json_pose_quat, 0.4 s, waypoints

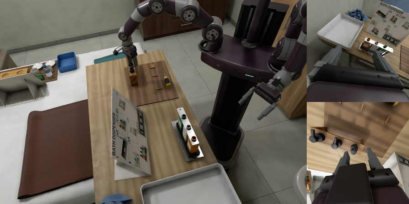R 240 -631 199, -8 4 -100, 26 96 1, 56. L 370 138 324, 75 -37 -55, -44 -90 0, 94. Base. Camera 1046 122 1062, -52 -39 -76, -54 84 -7
{"right": {"position": [0.240, -0.631, 0.199], "rotation": [0.042, -0.133, -0.990, -0.013], "gripper": 0.056}, "left": {"position": [0.370, 0.138, 0.324], "rotation": [0.107, 0.857, -0.197, 0.463], "gripper": 0.094}, "base": [0.000, 0.000, 0.000]}

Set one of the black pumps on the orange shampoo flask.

{"right": {"position": [0.246, -0.651, 0.186], "rotation": [0.002, -0.220, -0.975, 0.000]}, "left": {"position": [0.370, 0.137, 0.324]}}
